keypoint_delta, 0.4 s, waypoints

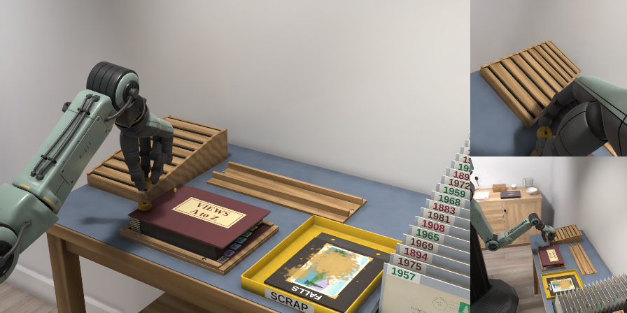R -186 586 1215, -1 100 0, 34 0 94, 14, tips 19 39 148, 31 73 150, 8 72 149, -14 51 67. Base. Camera 666, -1 41 91, 100 2 0

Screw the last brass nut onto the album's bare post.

R554502504505500515495500488t502513497i498493498m500495498r500500500 B500500499
